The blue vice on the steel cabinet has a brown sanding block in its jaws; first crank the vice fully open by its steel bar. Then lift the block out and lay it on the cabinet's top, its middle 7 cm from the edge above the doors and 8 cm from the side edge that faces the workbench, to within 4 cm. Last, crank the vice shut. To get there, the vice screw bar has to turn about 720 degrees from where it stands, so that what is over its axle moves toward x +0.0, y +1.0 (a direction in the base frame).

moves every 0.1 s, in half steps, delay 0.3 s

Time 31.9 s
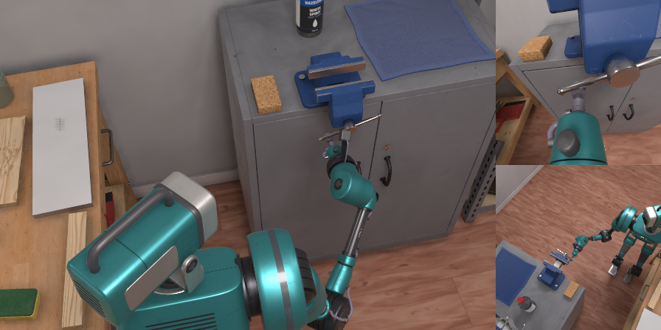C553 R533787485482518597597488520040e526817385

R556406514e552456562
R585440518e550458546
R601478520e545466525
R601524520e529482505
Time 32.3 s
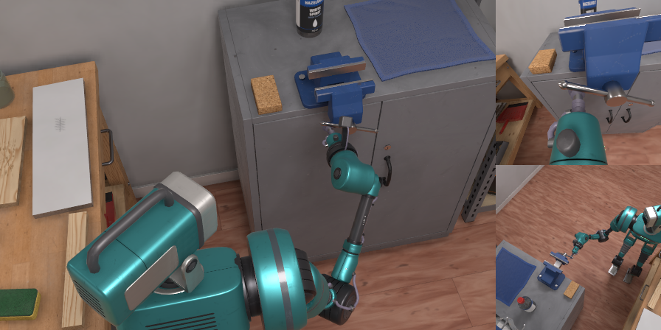C553 R536770486482518597597488521040e534811396

R587562518e509498493
R552594512e484518480
R513608505e462532472
R467604496e445540464
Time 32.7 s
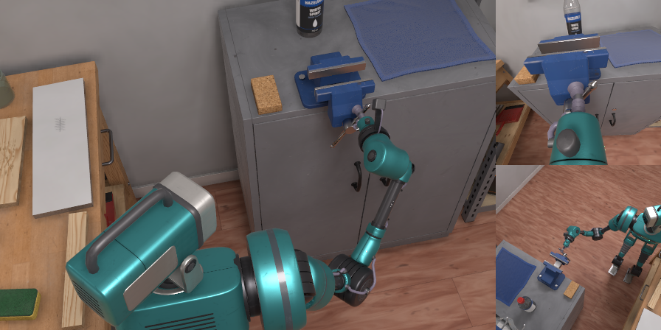C553 R555769490481517597597488521040e540807398

R432584488e437540459
R406546485e435534463
R393506482e442526473
R404460485e461512495
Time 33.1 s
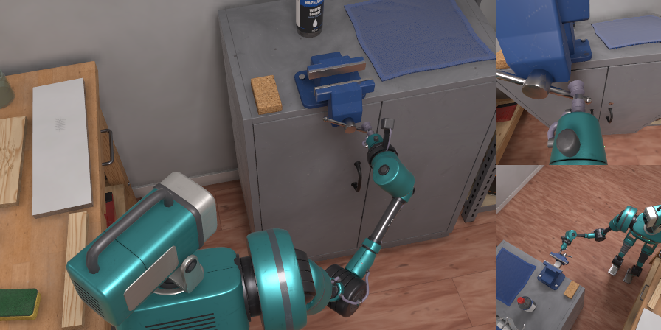C553 R554789490482517597597488520040e530814391

R424426489e482500520
R465402496e511484545
R504394504e538468562
R548406512e556458562
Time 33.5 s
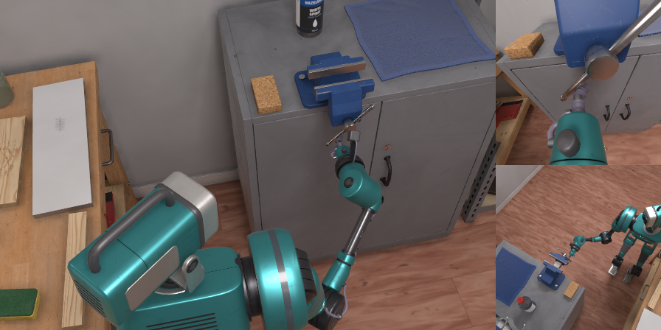C553 R535786487482518597597488520040e522817390

R581432517e562456549
R601476520e552464528
R605518522e537478510
R587560518e513496492
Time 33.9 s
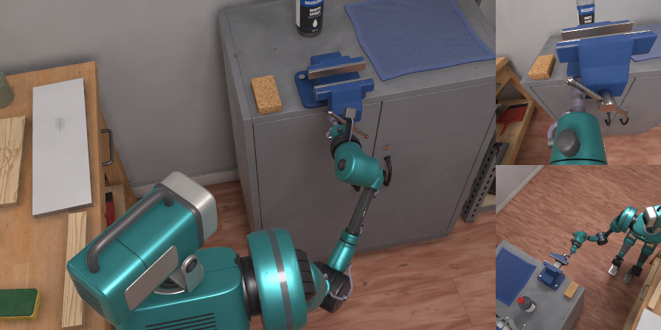C553 R539767489481518597597488521040e532810401

R558590511e490514481
R513606505e466530470
R473608497e449538464
R434584490e435540459
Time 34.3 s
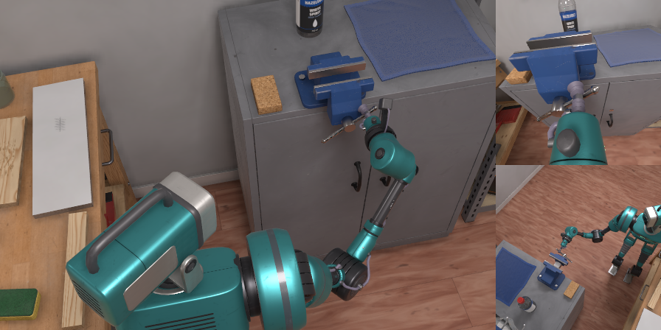C553 R557773492481517597597488521040e535808401

R406554485e431536460
R395508482e438526471
R399468484e452514488
R424428489e478500515
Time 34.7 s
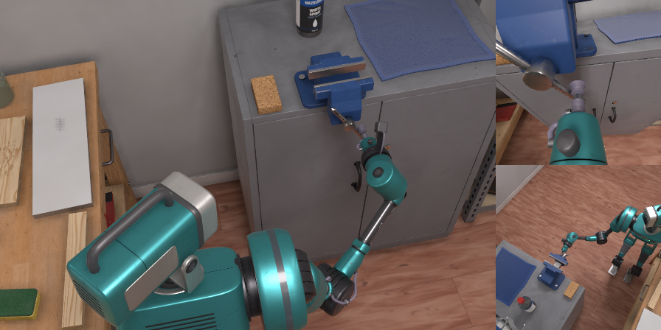C553 R550791491482517597597488520040e523816393

R457402495e505484542
R502396504e533470560
R542404511
R579432517
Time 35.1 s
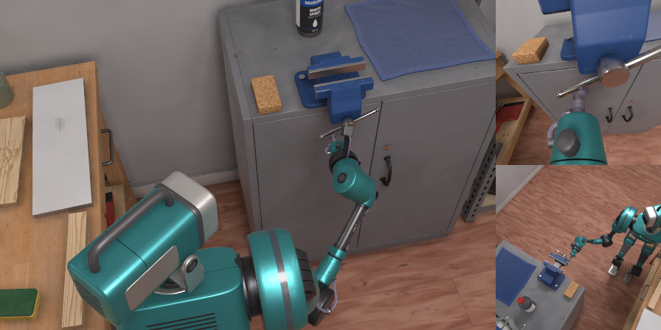C553 R533782488482518597597488520040e518816395

R599468520e558460533
R601516520e538478514
R589556518e520494496
R558590513e496512480
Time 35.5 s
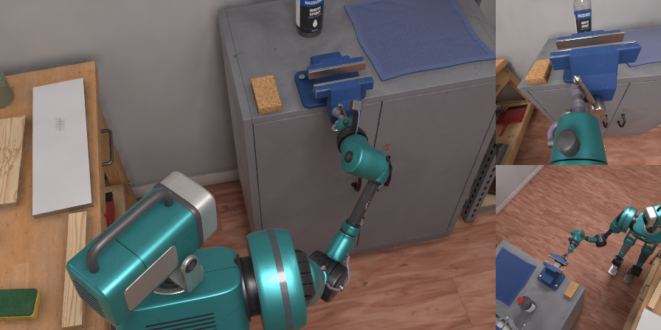C553 R543766491481518597597488521040e530808406

R523606505e474526471
R475608497e451538463
R439592491e435540457
R408554485e429536460
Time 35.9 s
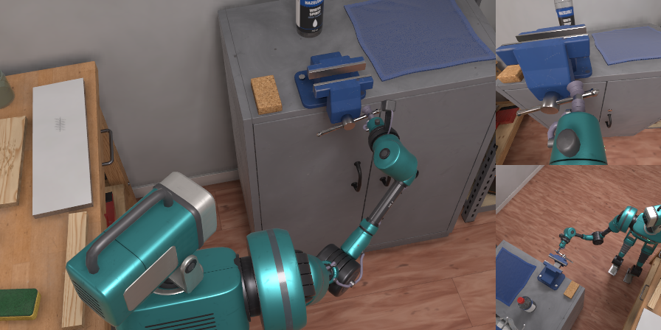C553 R558778494481517597597488521040e530810403

R393514482e432528466
R400468486e448514486
R418432488e469500510
R457406495e499486538
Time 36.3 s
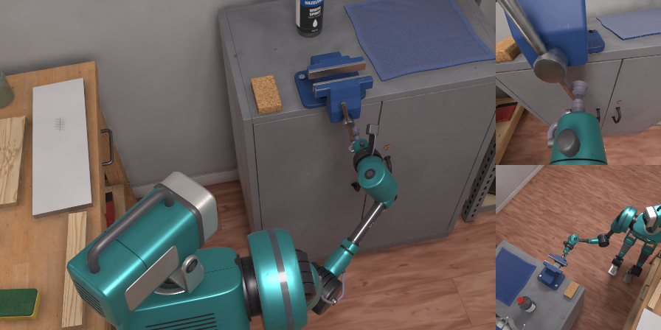C553 R545792492482517597597488520040e516817395

R494396503e529472557
R540404511e554460562
R574426515e565456555
R597468519e561462535
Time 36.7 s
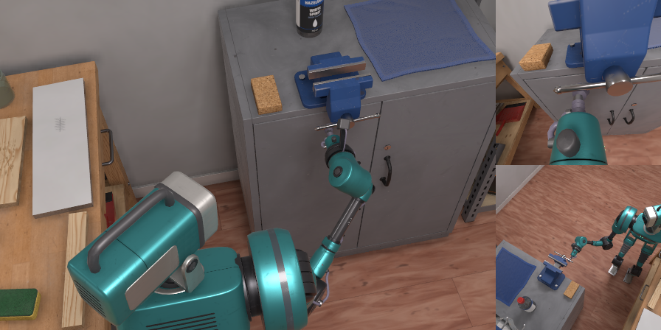C553 R533777490482518597597488521040e516814402

R603510522e550474514
R589554518e528492495
R564588513e504510481
R521606506e476526471
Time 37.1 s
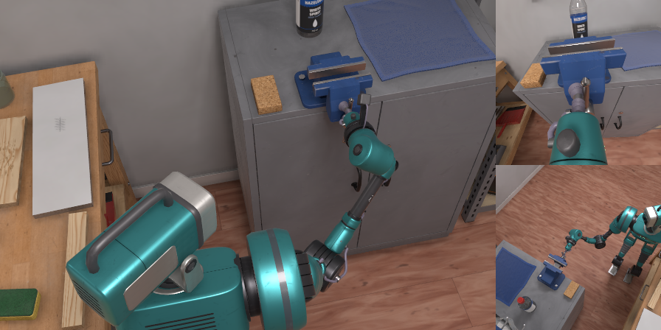C553 R548766494481517597597488521040e528807410

R482610498e453536463
R439590491e435540459
R410564485e426538456
R395518482e430528466
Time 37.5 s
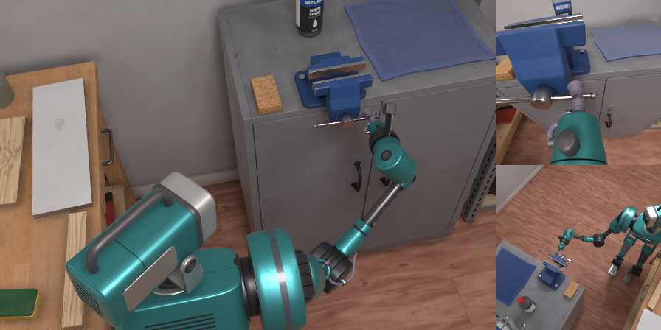C553 R557783496482517597597488521040e524811404

R395476484e439516481
R418436490e465500508
R449408494e492486533
R492396503e524472553
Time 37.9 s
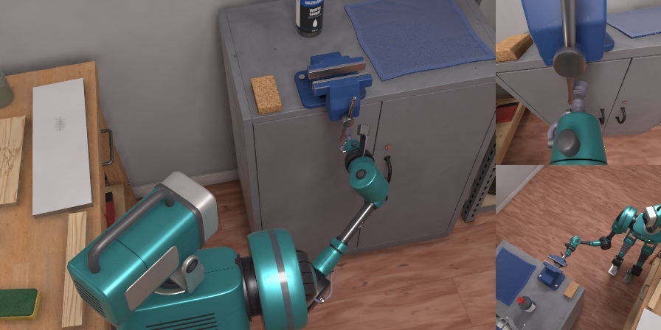C553 R540791492482517597597488520040e511817398

R531400510e550460565
R570428516e563458555
R597464519e567460538
R603508520e554474516
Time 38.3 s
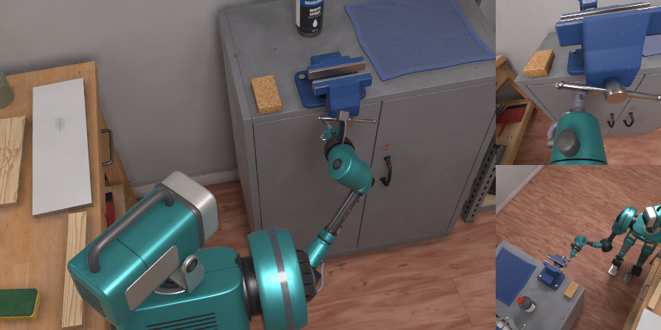C553 R534772492482518597597488521040e515811408

R593542517e538488500
R558540511
hold
hold
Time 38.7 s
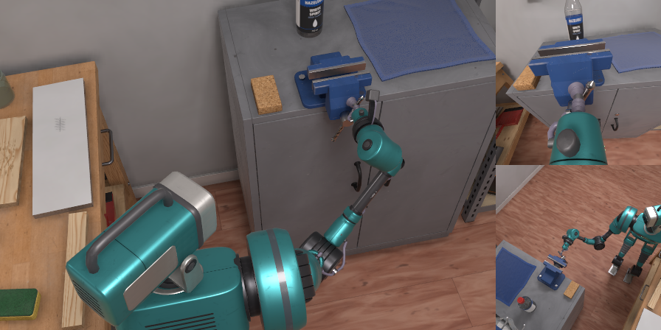C553 R554769496481517597597488521040e526805412

hold
R500502500
hold
R504526502
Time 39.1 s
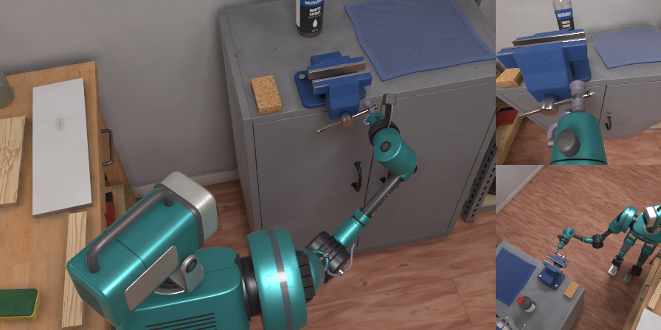C553 R557771497482517597597488521040e527805412

R508570503
R492602501e462532470
R457606495e437540463
R424576489e427538460
R400540486e421532461
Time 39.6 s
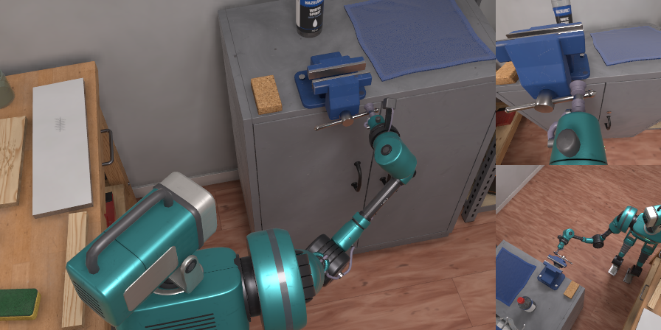C553 R558780497482517597597488520040e524809409

R393496484e428520472
R402456485e444508490
R431422492e472494515
R466398498e503480542
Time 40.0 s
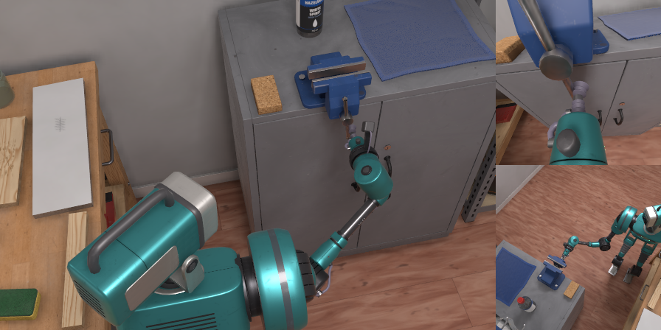C553 R540791494482518597597488520040e509815401

R509394505e535466558
R550406512e558458564
R583438518e569458552
R603478520e568464532
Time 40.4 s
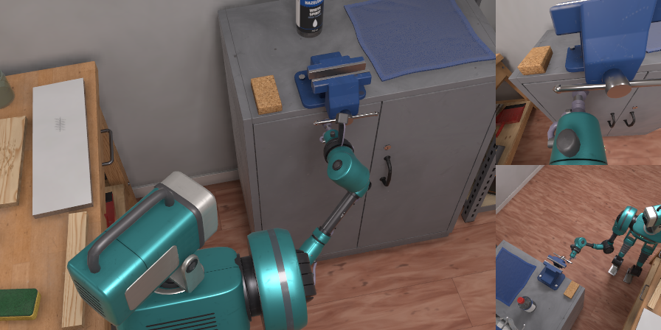C553 R532775493482518597597488521040e509812408

R601522520e552480510
R584564516e531496492
R552592510e503516477
R511606505e476528469
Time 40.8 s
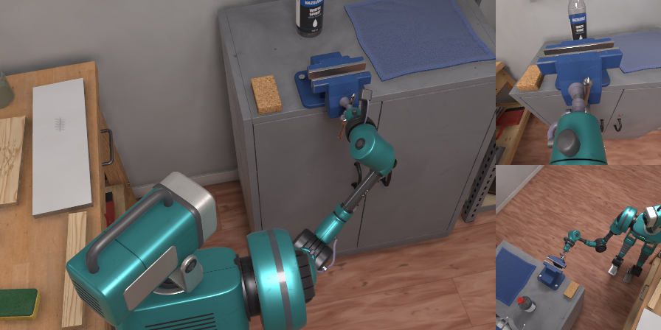C553 R549766497481517597597488521040e522805415

R468604498e449538462
R430582488e429540458
R405546483e421532461
R393504482e424522469
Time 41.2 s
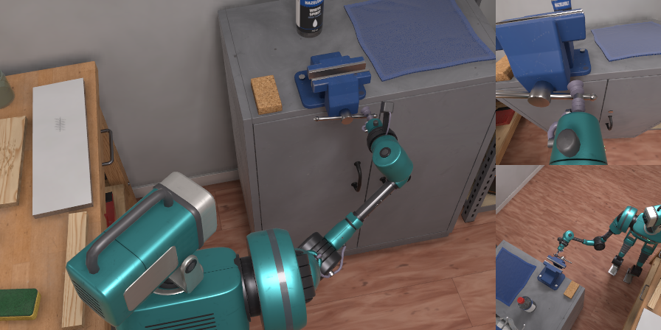C553 R556784499482517597597488521040e518809410

R402460487e440508487
R422424491e465494512
R463402496e496480537
R505394505e529466557
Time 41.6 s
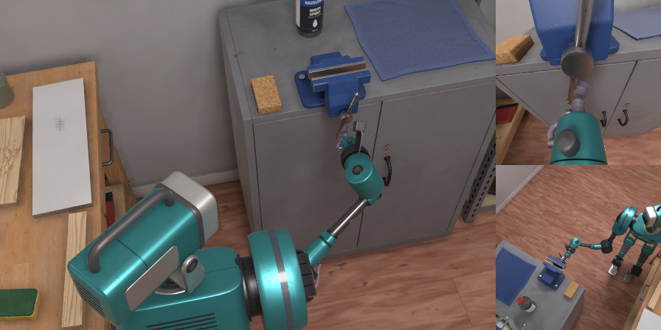C553 R538790495482518597597488520040e503814404

R546406513e556458562
R581432517e571456554
R599476520e570466534
R603518520e560478513
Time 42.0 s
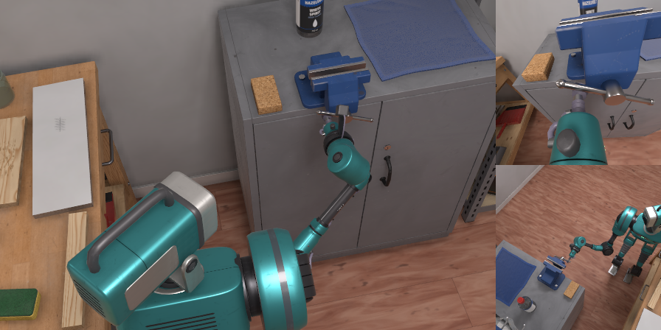C553 R536769496481518597597488521040e508808414

R586560516e538496494
R558592511e510514481
R515606504e480528470
R471606497e453538461
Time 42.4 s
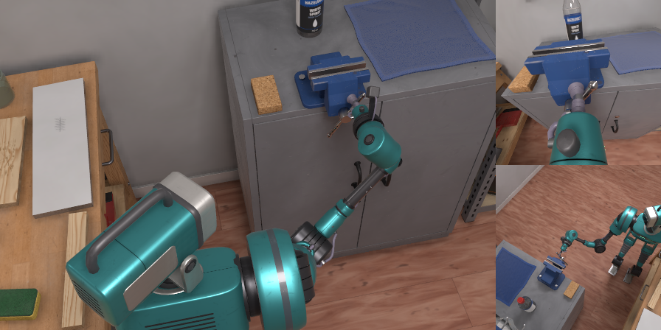C553 R553769499481517597597488521040e520803418

R432582490e433538458
R403552483e418534457
R395508482e420522467
R400466486e434508484
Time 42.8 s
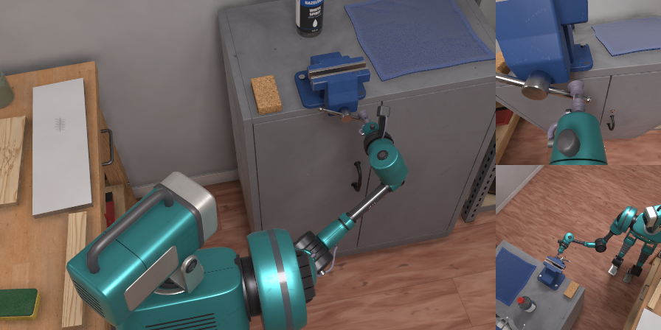C553 R553788499482517597597488520040e512810411

R424428491e459494509
R457402497e490480533
R500394504e524468552
R542402511e554458562
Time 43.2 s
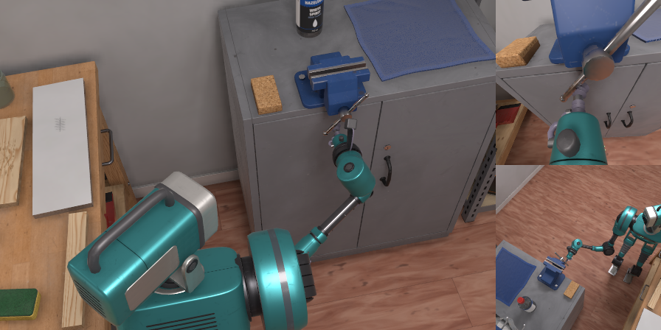C553 R534787496482518597597488520040e499812408

R577432517e569458554
R599472520e575464535
R601516520e564478515
R591556517500502500500e544496497
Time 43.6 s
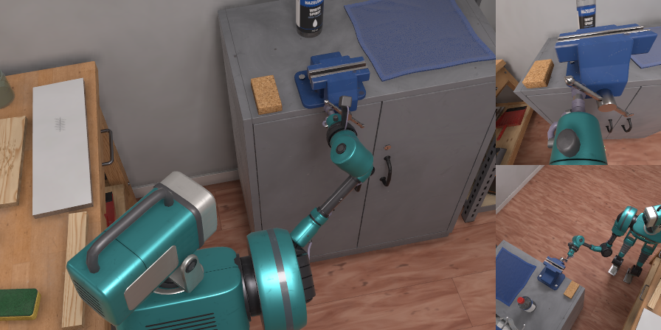C553 R537767497481518597597488521040e508804419

R558588511e516514482
R519606504e486528469
R473606497e457536463
R436590489e433538460
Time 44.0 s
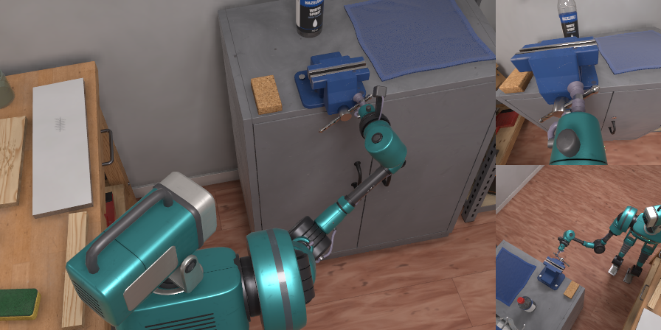C553 R556773501482517597597488521040e518803419

R408556485e419534461
R393514482e417522465
R400470486e429508482
R418432490e452494504
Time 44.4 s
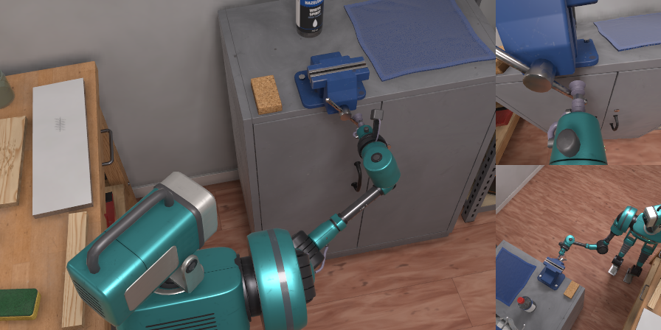C553 R549791500482517597597488520040e506810412

R453406495e485480528
R494392503e520466550
R538404512e549460559
R577428517e571458556
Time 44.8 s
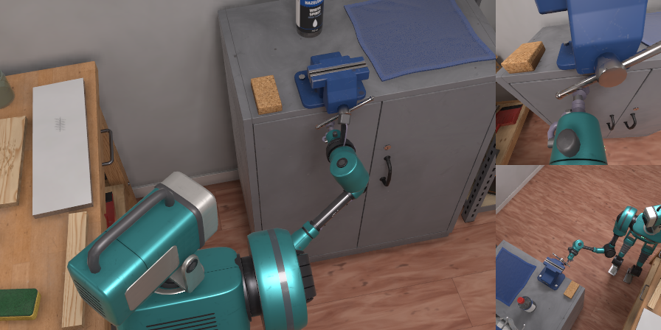C553 R531782497482518597597488520040e496809412

R597470519e575464537
R603512520e569476518
R589542518e553490502
R562554511e529502493
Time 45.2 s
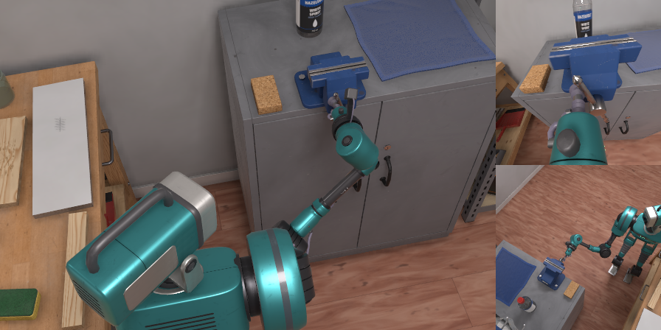C553 R542765500482517597597488521040e509801422

R531550506
R512538503
R506524501
hold
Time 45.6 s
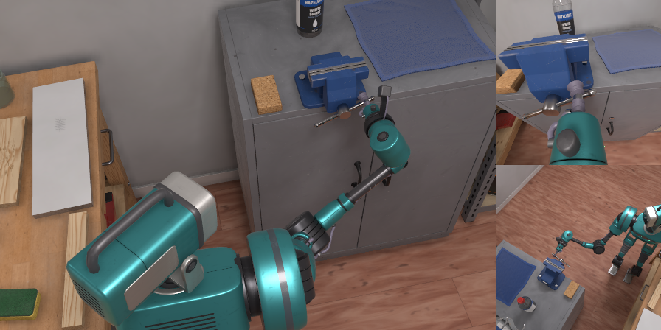C553 R557774503482517597597488521040e516800422

R502506500
hold
hold
R499488490496500500500
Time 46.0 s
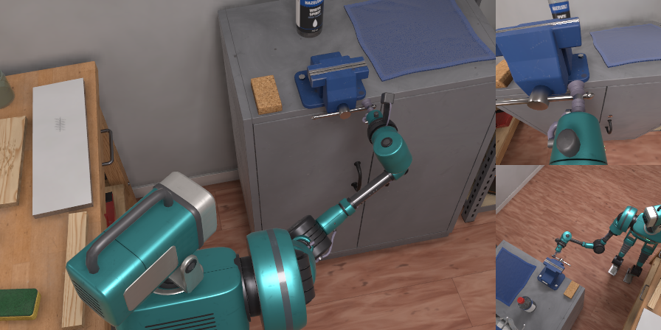C553 R558777503482517597597488520040e517801421

R497470478492500499500
R497458458481500496500e522494501
R499458440469500494500e547494492
R503456437465500494500e578488481
R503452441465498494500e596476477
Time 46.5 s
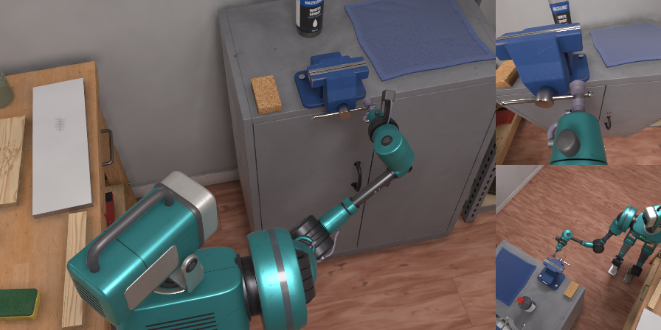C553 R558771498482525595597489521040e519801421

R500446448465498494500e603458482
R497442454465498494500e599442486
R498450462469498496500e581440490
R498462470477500497500e560448493
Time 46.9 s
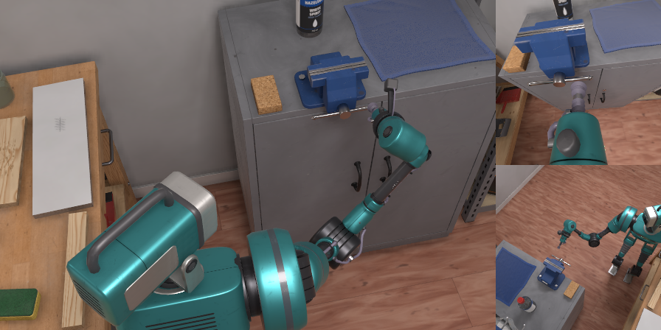C553 R558761485484550585597490524040e538796417

R500478484488500497500e532470496
Re510490499
hold
hold
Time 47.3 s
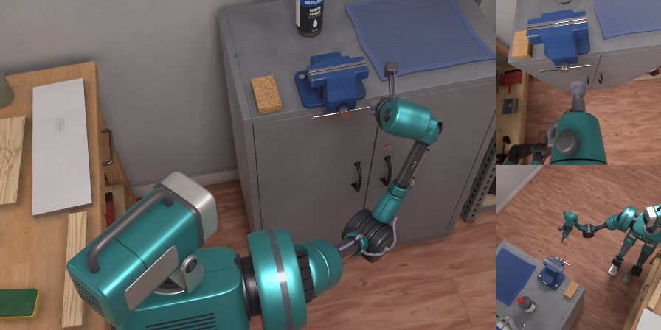C553 R558752479486564575596491525040e552785415

hold
hold
hold
hold
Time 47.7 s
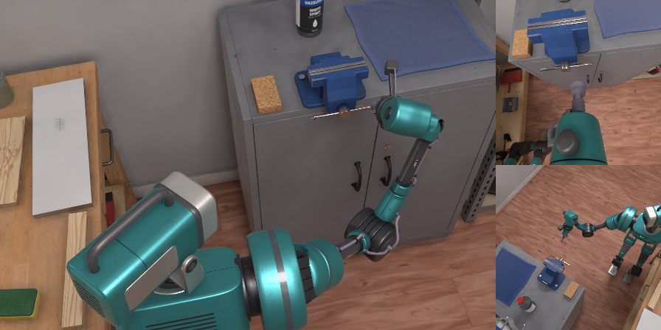C553 R558752479486564575596491526040e552785415

hold
hold
hold
hold
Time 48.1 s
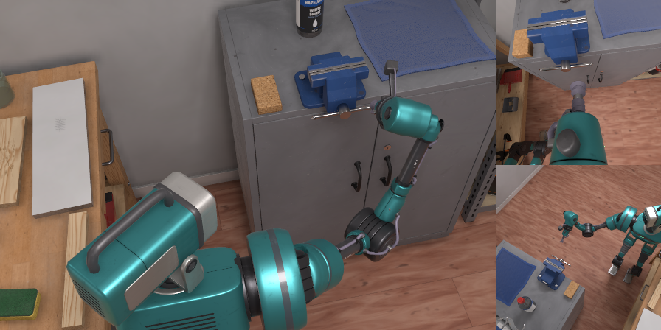C553 R558752479486564575596491526040e552785415

hold
hold
hold
hold
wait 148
done
